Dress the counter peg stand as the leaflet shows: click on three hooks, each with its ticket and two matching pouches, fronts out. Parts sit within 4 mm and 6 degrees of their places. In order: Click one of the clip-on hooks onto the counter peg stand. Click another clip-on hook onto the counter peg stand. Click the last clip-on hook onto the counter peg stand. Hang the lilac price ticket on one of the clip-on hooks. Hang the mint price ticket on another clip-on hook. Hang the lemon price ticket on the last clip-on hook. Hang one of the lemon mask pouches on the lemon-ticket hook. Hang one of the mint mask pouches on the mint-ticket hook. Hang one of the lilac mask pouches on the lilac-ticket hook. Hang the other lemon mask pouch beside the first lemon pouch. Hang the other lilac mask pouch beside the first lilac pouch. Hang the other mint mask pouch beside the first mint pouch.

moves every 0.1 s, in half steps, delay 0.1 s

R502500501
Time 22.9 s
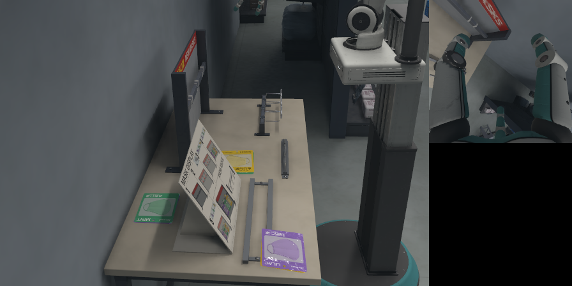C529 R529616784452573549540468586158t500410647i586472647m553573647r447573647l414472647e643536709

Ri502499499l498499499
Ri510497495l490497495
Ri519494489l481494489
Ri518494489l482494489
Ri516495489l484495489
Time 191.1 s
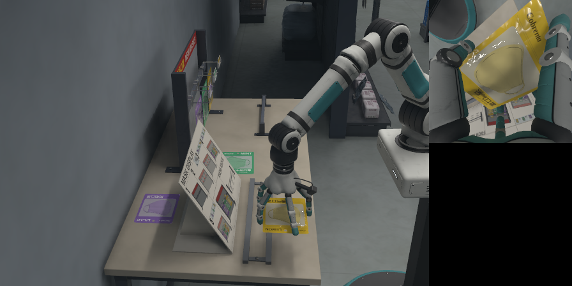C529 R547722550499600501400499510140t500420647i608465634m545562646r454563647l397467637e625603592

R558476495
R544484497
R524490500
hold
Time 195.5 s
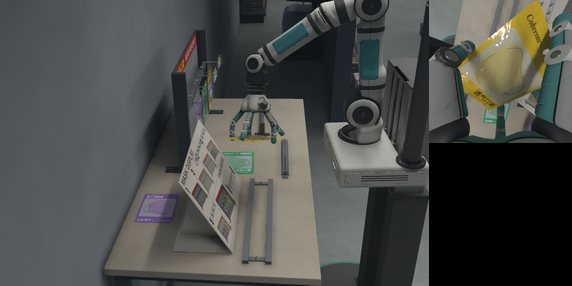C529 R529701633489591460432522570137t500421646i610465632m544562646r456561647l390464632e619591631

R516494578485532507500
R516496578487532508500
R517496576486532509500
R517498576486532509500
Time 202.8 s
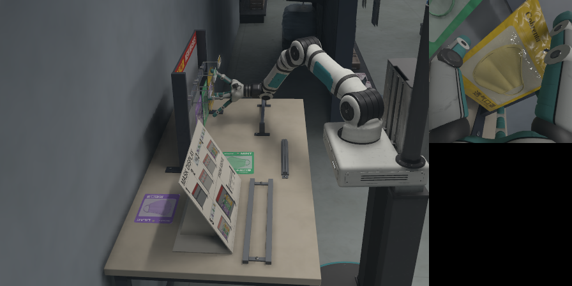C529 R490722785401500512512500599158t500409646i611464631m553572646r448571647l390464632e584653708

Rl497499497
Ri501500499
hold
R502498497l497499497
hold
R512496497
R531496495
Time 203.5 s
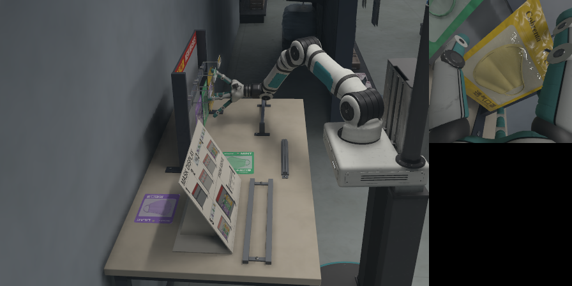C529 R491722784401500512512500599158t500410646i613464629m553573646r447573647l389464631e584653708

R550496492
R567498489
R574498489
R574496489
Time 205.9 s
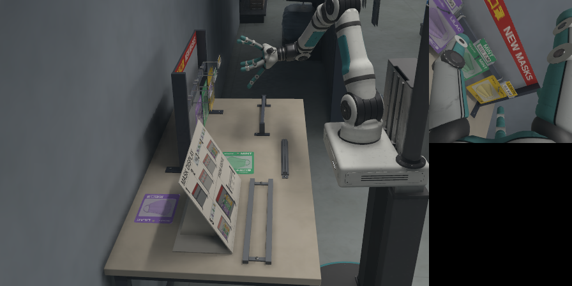C529 R523668746401515497495486599158t500410646i613464629m553573646r447573647l389464631e608600670

R478418428517482493500
R475420425517482493500
R470422425517480493500
R468426425520478492500
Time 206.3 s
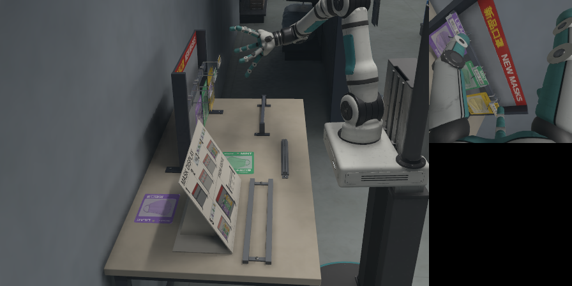C529 R517651729403522486481473594158t500410646i613464629m553573646r447573647l389464631e611594654

R466430424520478492500
R464434420520478492500
R461438418520478492500
R456442417520476492500
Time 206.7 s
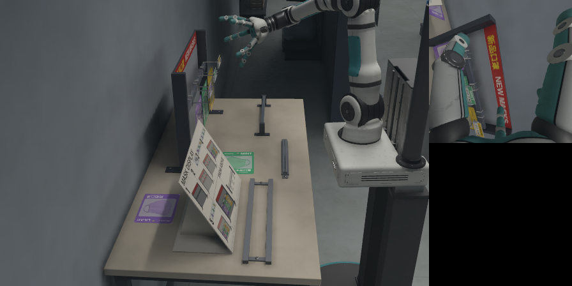C529 R508638711408530475464461585158t500410646i613464629m553573646r447573647l389464631e613592643

R455448416519476494500
R453454415517476493500
R450460412517476493500
R448466411517474493500
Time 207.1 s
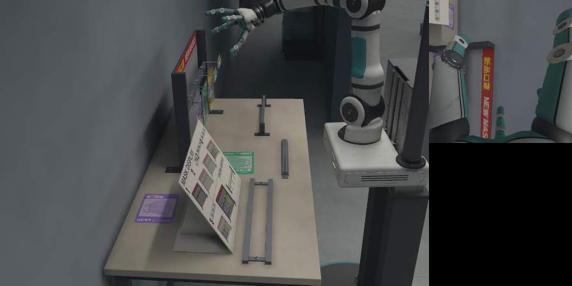C529 R499630695414539465450453573158t500410646i613464629m553573646r447573647l389464631e615591637

R446474410516474492500
R445482409516474492500
R443492408516474492500
R442502409514474491500
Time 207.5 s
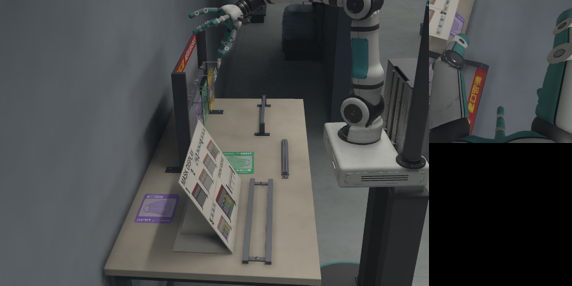C529 R487626674425549455434449555158t500410646i613464629m553573646r447573647l389464631e612591637

R443510412511476491500
R443518412511476491500
R443528415513478489500
R443536418511480488500
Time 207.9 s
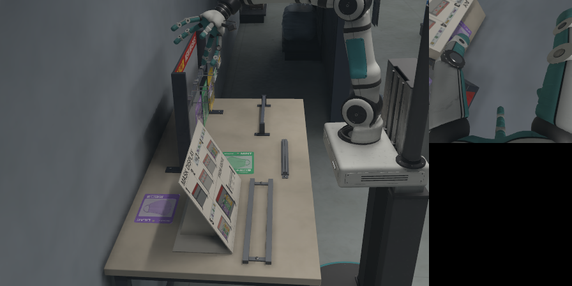C529 R473632652440561448420451535158t500410646i613464629m553573646r447573647l389464631e603593640

R447544420511480488500
R449552424512482487500
R451560428512484487500
R453564432512484487500
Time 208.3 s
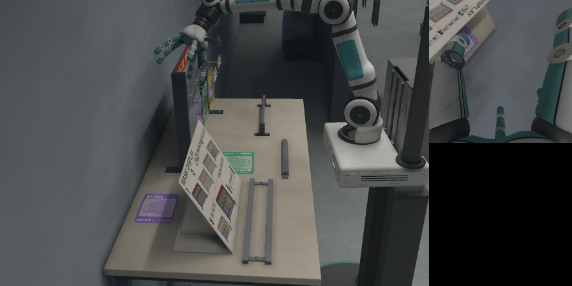C529 R463643638452570447413457521158t500410646i613464629m553573646r447573647l389464631e590596640

R455570436512486487500
R457576440511488488500
R462580443511488488500
R464584447514490488500
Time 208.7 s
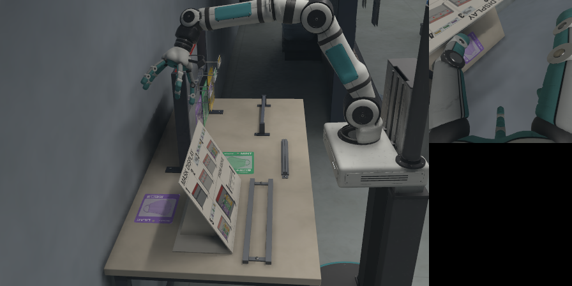C529 R453660624465579449407465508158t500410646i613464629m553573646r447573647l389464631e576603639

R465588453514490488500
R469590458513492489500
R471594462513492489500
R475594463513492489500
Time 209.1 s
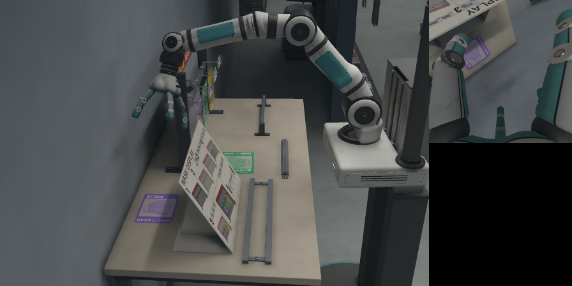C529 R445683613478587457403474497158t500410646i613464629m553573646r447573647l389464631e562612635

R477598466513494489500
R479598470514494491500
R481602474514494491500
R484602478511496491500
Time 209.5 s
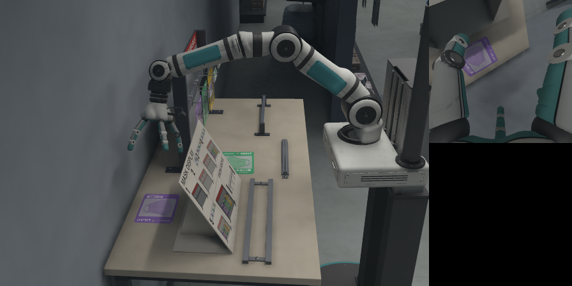C529 R441706607487593465402483490158t500410646i613464629m553573646r447573647l389464631e550624631

R486604482511496491500
R489604485513496492500
R492604487513496492500
R494600491510498493500
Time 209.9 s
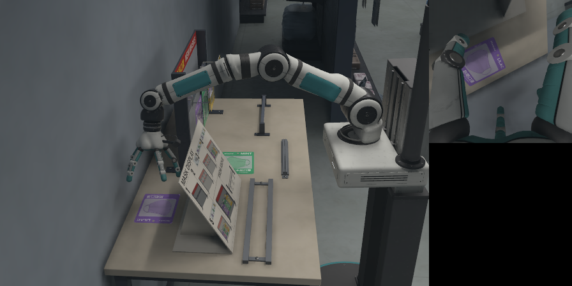C529 R438726604494596473401490487158t500410646i613464629m553573646r447573647l389464631e541638627

R496590495509498494500
R498578499508498496500
R500560500
R502544501503500500500
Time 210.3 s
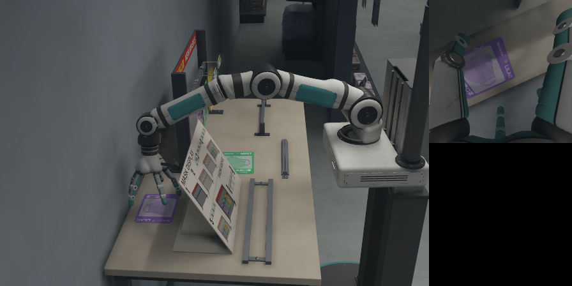C529 R438744603498597478401495485158t500410646i613464629m553573646r447573647l389464631e536651625

R503522502
hold
hold
hold
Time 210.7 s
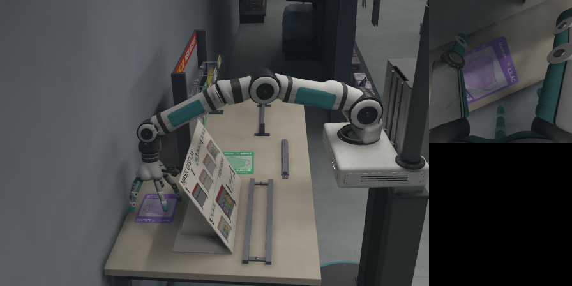C529 R438747603498598479401495485158t500410646i613464629m553573646r447573647l389464631e535652624

hold
hold
hold
R502498504
R504498505
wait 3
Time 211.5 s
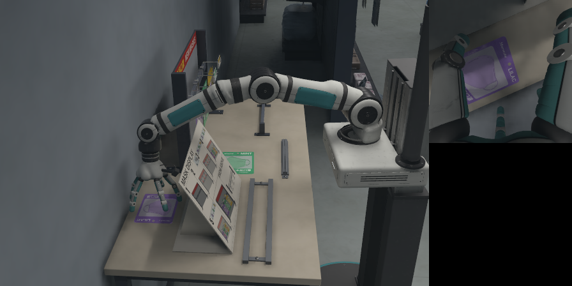C529 R438747603498598479401495485158t500410646i613464629m553573646r447573647l389464631e535652625

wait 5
R503516502
R503534502498498499500
R503538502
R502528501
R502516501
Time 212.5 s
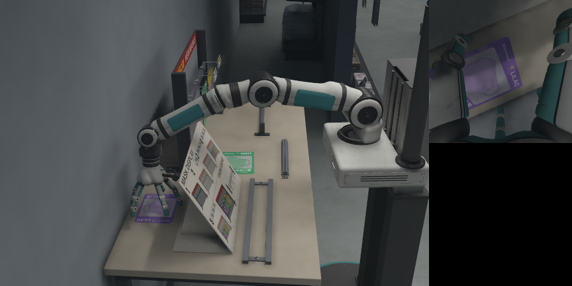C529 R438754603499598478401496484158t500410646i613464629m553573646r447573647l389464631e534657625

R503508502
R503506502
R503506502l498500499
R503506500l498500498
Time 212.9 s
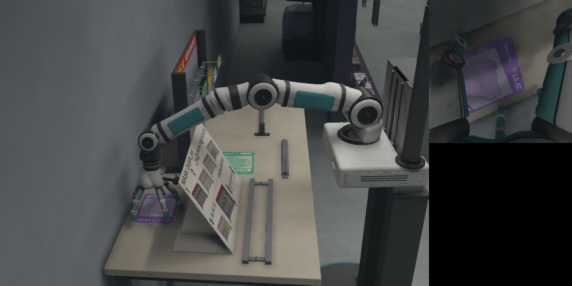C529 R438756603499598478401495484158t500410646i613464629m553573646r447573647l388464630e534658625

R503504500l498499498
R503502502l500500499
Rl501500501
Rl502500502
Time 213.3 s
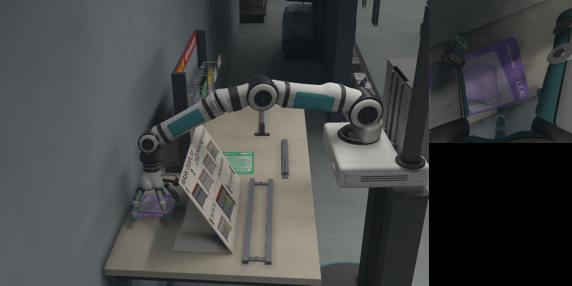C529 R438757603499598479401496484158t500410646i613464629m553573646r447573647l385463627e534658624

R502498501
Rl503501502
Rl501500501
Rl502501502
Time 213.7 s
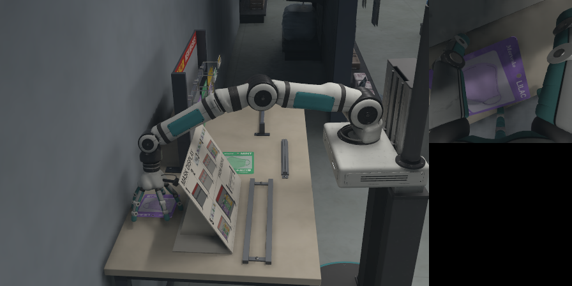C529 R438757603499598479401496484158t500410646i613464629m553573646r447573647l385463627e534658625

Rl503501503
Rt500503500m498498500r501498500
Rt500506500m496495500r503496500l502501502
Rt500509500m495493500r505493500
Rt500510500m494492500r505492500
Rt500509500m497496500r503496500
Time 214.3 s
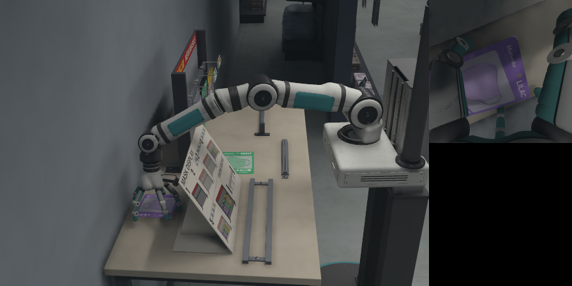C529 R438757603499598479401496484142t500421646i613464629m547564647r453564647l386463628e534658624

Rt500501500m497496500r502497500
Rt500495501m499499500r501500500
Rt500498501i497501503m498498500r502498500l505501504
Rt500501501i495501504m497497501r502496501l506502505
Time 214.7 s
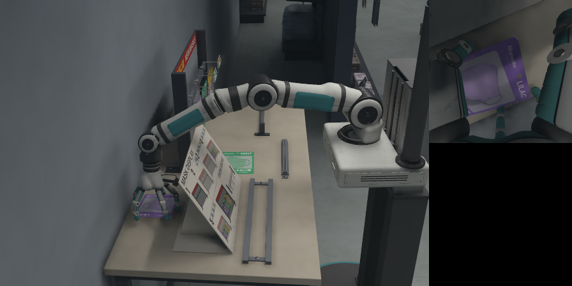C529 R438757603499598479401496484140t500420647i612464630m545562647r455563647l387463628e534658624

Rt500504500i494502505r502496500l506502505
Ri494502505m498497500
Rt500503500r502497500
Ri496501503m498497500
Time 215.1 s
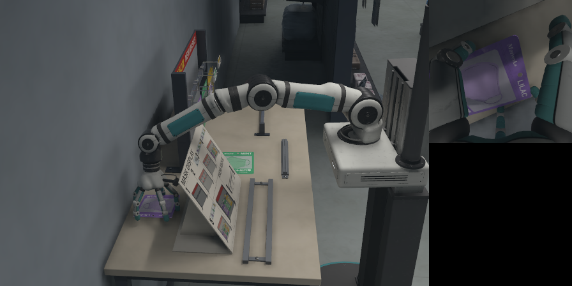C529 R438757603499598479401496484135t500422647i605466636m544560647r456561647l388464629e534658624

Ri496501503
hold
Rt500504500m497497500r502497500
hold
R502498501
R502488501i501500500r501499500
R502476501t500501500i502499499m498498500
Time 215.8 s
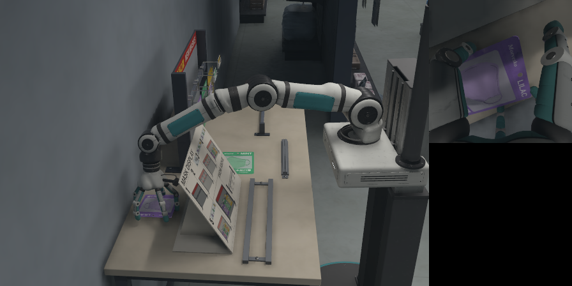C529 R438756603499598479401496484132t500424647i602467638m543559646r457559647l389464630e534658624

R502462504490500503500i503499498
R504456505482500502500i505498496m499500500l502501502
R504452508473500503500i505498495r500499500
R504454508466500503500i505499496
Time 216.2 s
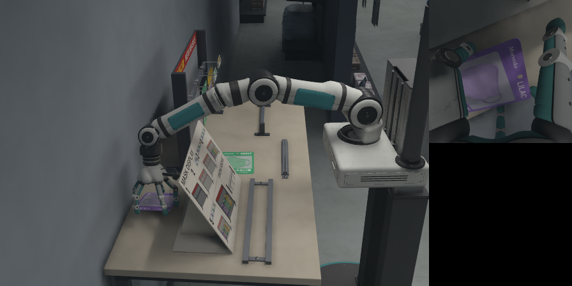C529 R438749603498595470401493485131t500423647i607465635m542558646r457560647l392465633e535652628

R500452510462502505500i503499497m500500501l499499499
R502456511462500505500t500499500r501500500
R503458510462500505500i503499497l498499499
R503462510463500503500t500502500m499498500r501498500l498500499
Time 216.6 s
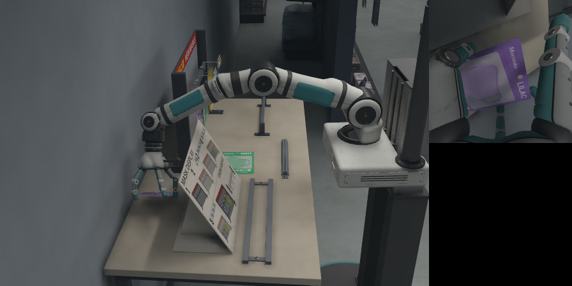C529 R438739604495584446402486488132t500423647i607465634m542558647r457560647l392465633e536649636

R503462510463500503500
R503464510462500505500l499500499
R503464510465500504500t500501500
R504462508470500503500
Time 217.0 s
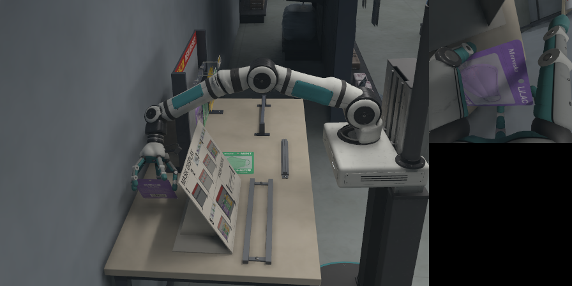C529 R438731605493566425402481493130t500424646i607465634m541556647r457560646l391465633e536650642

R504452505483500503500
R503442502495498504500
R507424500503496507500
R510410500506496512500
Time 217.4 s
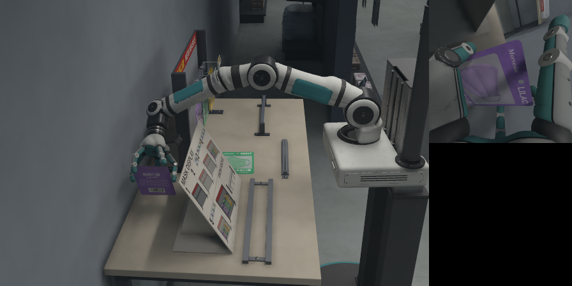C529 R438718606492558419403477493130t500424646i608465634m541556647r457559646l391465633e539645643

R514398498507494517500
R520394497507492517500
R526394494507492517500
R530396492509492519500
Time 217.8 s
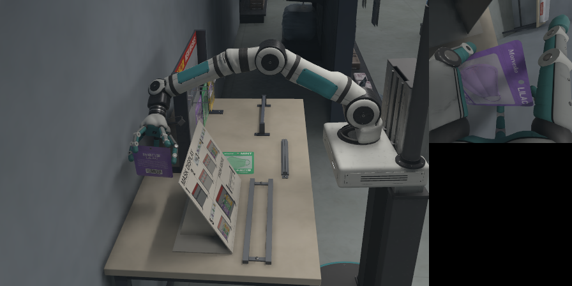C529 R441698605488561422407466488130t500424646i608465634m541556647r457559646l391465633e547629641

R536396491509490519500
R541398490510490517500
R547402489510490517500
R553406488509490519500
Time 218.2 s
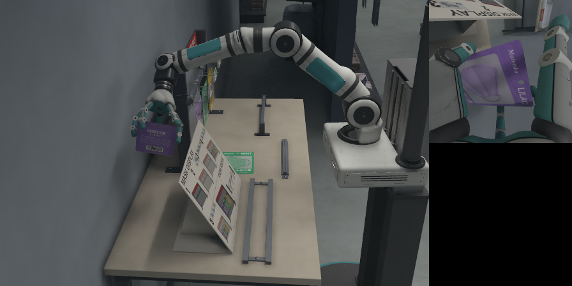C529 R450674603484565426414454478130t500424646i608465634m541556647r457559646l391465633e560614638

R562412485512488518500
R572420482511488515500
R581432479509486514500
R590448478509486511500
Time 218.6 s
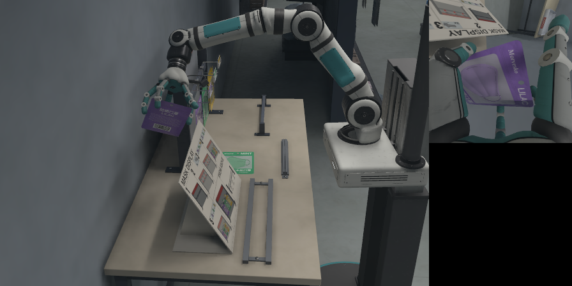C529 R465658599481568429423445467130t500424646i608465634m541556647r457559646l391465633e578601635

R598472477510484507500
R602496475510484503500
R597522474510484497500
R591540476509482494500
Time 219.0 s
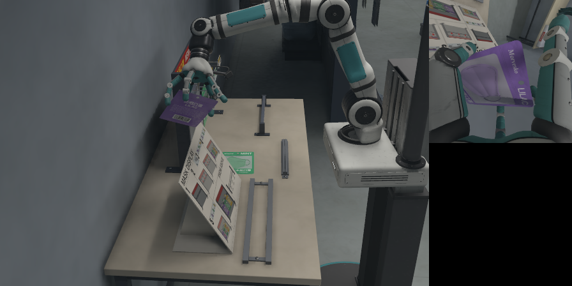C529 R483655594485572432429445457130t500424646i608465634m541556647r457559646l391465633e595594632

R582556478509482491500
R576566480508482489500
R570576481507482487500
R564582482508482486500
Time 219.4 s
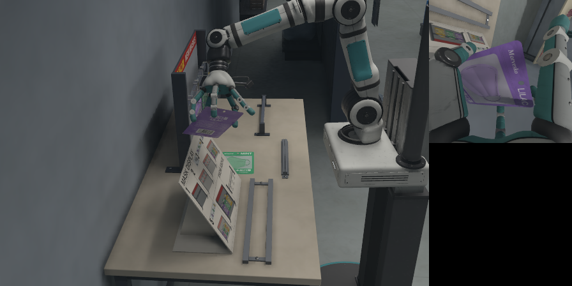C529 R503671588501577436432453443130t500424646i608465634m541556647r457559646l391465633e600593631

R559584483509480484500
R554586487507480483500
R548590488506482482500
R544594487506484482500
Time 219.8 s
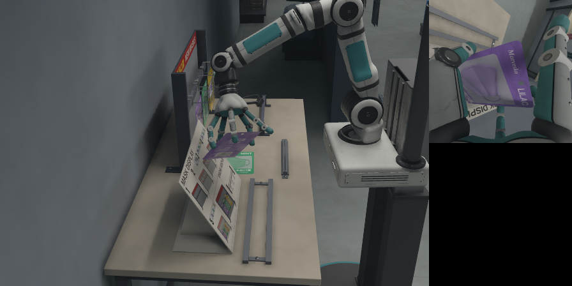C529 R514688585517579441436463433130t500424646i608465634m541556647r457559646l391465633e594594629

R541596488506482482500
R538596488507482480500
R533594489507484480500
R527592490506486482500
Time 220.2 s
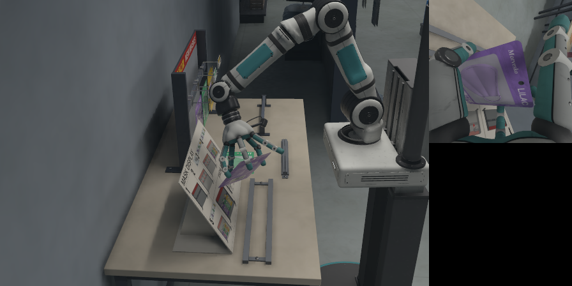C529 R523712582538577449441477422130t500424646i608465634m541556647r457559646l391465633e579600625

R519578491502492487500
R515562493500496493500
R519546487501498498500
R525538479
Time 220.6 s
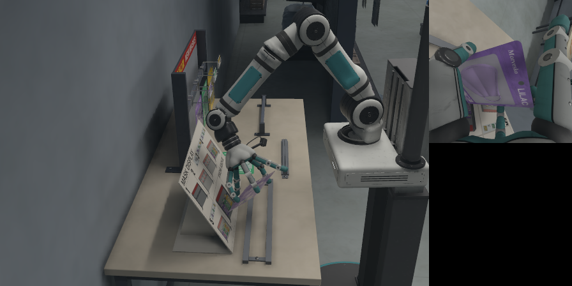C529 R526725580545575452444482419130t500424646i608465634m541556647r457559646l391465633e570607622

R532532469
R534530466503500502500
R536528467512500511500
R534528470520500520500
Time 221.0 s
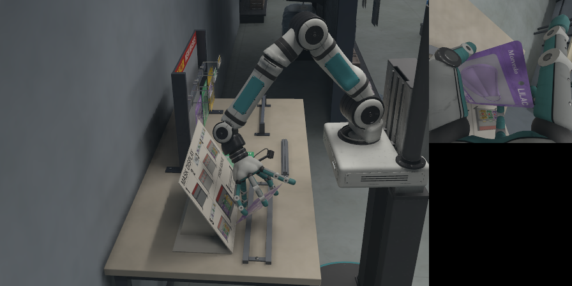C529 R533733573544577454444484419130t500424646i608465634m541556647r457559646l391465633e571607618

R533530472526500526500
R529534474527500527500
R525536476526500526500
R522540479526500526500
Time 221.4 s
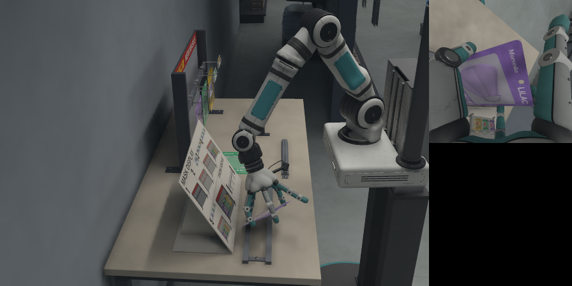C529 R539742566527592472447490416130t500424646i608465634m541556647r457559646l391465633e578603611

R520542482526500526500
R518540486524500525500
R510524493516500516500
hold
